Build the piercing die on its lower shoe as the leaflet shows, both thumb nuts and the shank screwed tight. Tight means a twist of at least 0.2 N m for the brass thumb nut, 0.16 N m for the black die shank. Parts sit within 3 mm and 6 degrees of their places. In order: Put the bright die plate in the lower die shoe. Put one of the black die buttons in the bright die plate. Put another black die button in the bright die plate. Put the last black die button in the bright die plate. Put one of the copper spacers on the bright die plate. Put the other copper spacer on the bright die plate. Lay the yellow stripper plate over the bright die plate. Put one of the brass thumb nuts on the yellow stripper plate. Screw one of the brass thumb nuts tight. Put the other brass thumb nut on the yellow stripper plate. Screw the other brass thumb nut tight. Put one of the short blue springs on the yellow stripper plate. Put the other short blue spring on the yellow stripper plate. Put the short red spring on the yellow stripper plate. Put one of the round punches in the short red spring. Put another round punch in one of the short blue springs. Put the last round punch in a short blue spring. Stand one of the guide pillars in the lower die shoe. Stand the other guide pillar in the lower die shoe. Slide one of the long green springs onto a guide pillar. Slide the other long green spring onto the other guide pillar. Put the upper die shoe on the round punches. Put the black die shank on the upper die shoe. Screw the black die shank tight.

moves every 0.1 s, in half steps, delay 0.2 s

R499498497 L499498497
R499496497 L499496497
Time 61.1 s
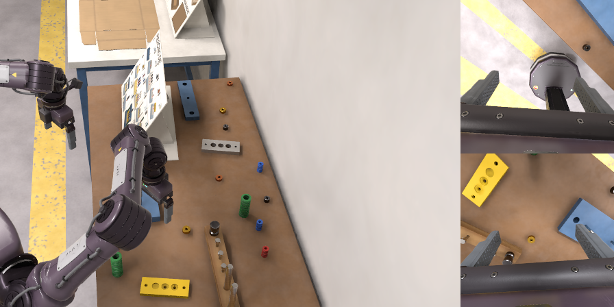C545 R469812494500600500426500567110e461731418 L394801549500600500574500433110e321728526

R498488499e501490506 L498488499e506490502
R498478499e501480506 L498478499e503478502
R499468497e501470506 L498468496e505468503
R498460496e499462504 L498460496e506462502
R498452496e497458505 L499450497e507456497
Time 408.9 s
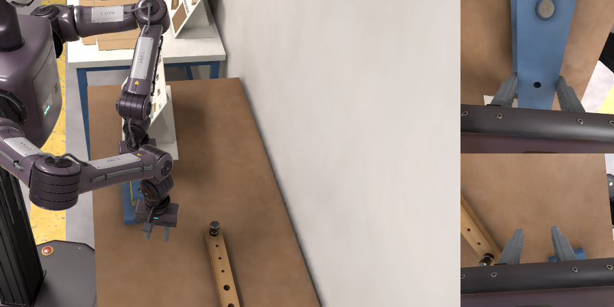C545 R473821477500600500400500508041e426717431 L452828543498599510402500479054e457722600

hold
hold
R498498502500500500506 L496490502500500500510
L496500502500500500508
hold
hold
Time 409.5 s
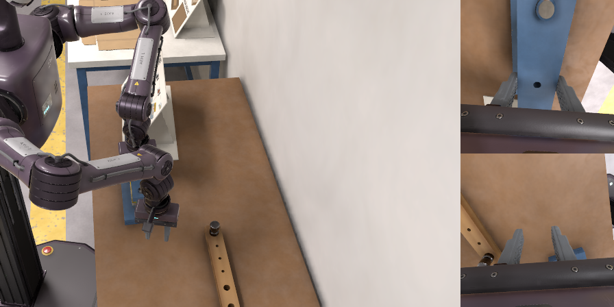C545 R473821477500600500400500508041e426717431 L452828543498599510402500479054e457722599

hold
L498500504
hold
R509500511500498500500 L498482502
R528506524500494500500 L498458502
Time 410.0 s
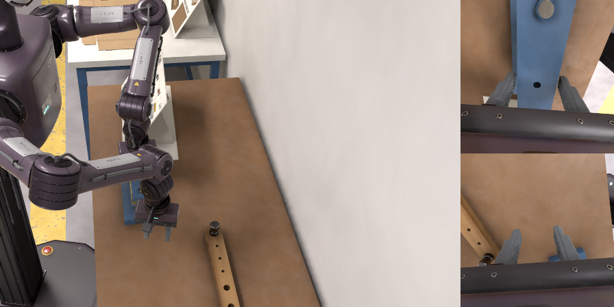C545 R473821477500600500400500508047e426717431 L452828543498599510402500479062e457722599

R552514539500488500500 L518450520498502500500
R575520553500484500500 L549458548498506500500e485462554
R590524564500480498500 L574474564496510500500
R595526568500480498500 L588486566496512498500
R590524564500480498500e554532614 L592496564496512498500
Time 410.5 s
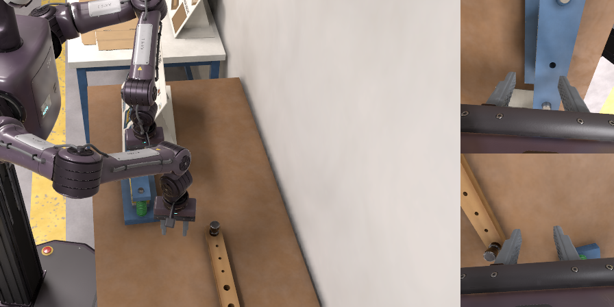C545 R490826488500600500400500496047e439721447 L462818551498600508401500483062e454714610

R586522559500482498500e543542615 L592500558496512498500
R573520550500484498500e532552606 L590502558496512498500
R551516536500488498500e520552587 L586504564496514498500
R532506521500492498500 L581504573496514498500e494512527
R509502507 L568506584496512498500e493526535
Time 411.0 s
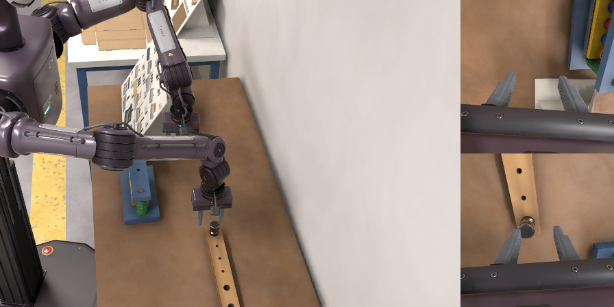C545 R511833503500600500402500481047e448730470 L486818567499600505400500494062e451714619

L551506594496512498500e488530543
L531506600496512500500e480526550
L514506589498508500500
L502504566498506498500
L497500538
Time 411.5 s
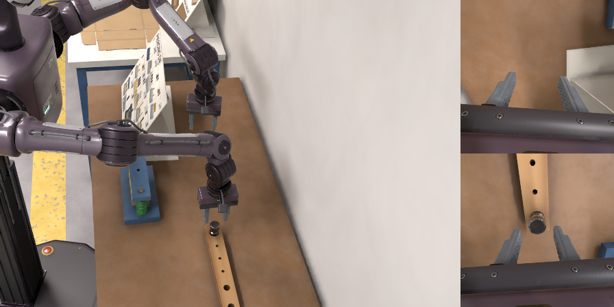C545 R514833505500600500402500478047e449733477 L501821593500600500400499506062e447719632

L497498512e500512504
L498498498
hold
hold
hold
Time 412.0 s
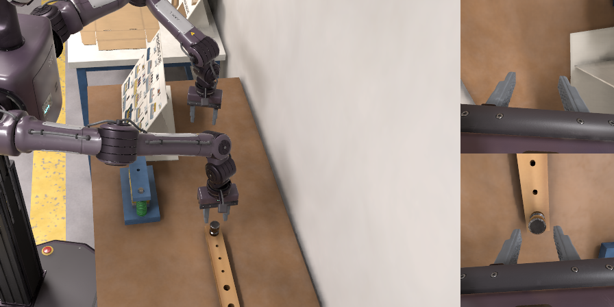C545 R514833505500600500402500478047e449733477 L501821600500600500400500508062e443721638

hold
R494496499 L498496496
hold
hold
hold
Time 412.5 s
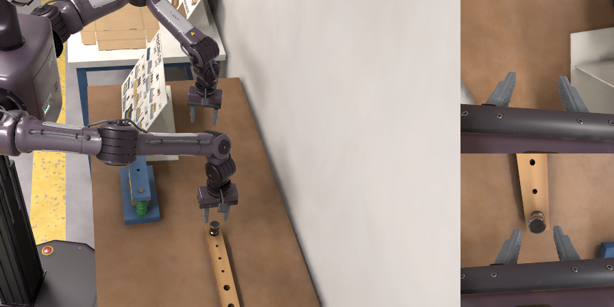C545 R514833505500600500402500478047e449733477 L501821600500600500400500508062e443721638

hold
R496512498
R496526498
R496538498
R496544498
R496538498
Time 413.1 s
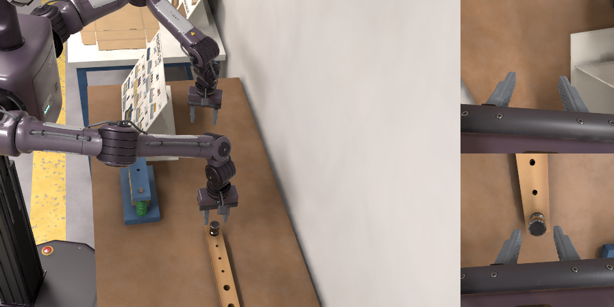C545 R514837505500600500402500478047e449737479 L501821600500600500400500508062e443721638

R496524498e496536518
R494508499e497524512
hold
hold
R494500497
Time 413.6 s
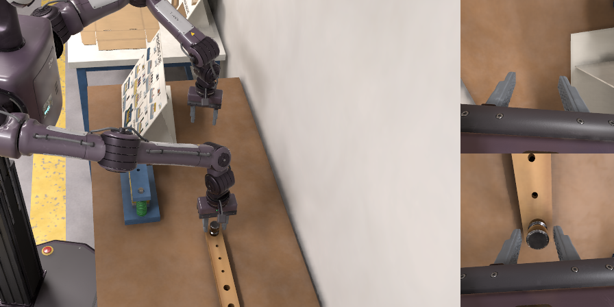C545 R514845505500600500402500478047e449743481 L501821600500600500400500508062e443721638

R496500496502500500460
R496498498502500500460
R494498499500500500460
R494498499
hold
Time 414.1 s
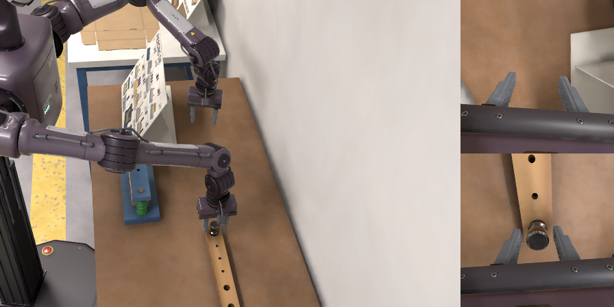C545 R514845505500600500402500478047e449743481 L501821600500600500400500508062e443721638

R494498497500500500462
hold
hold
R494494497
R494478497
R492458501
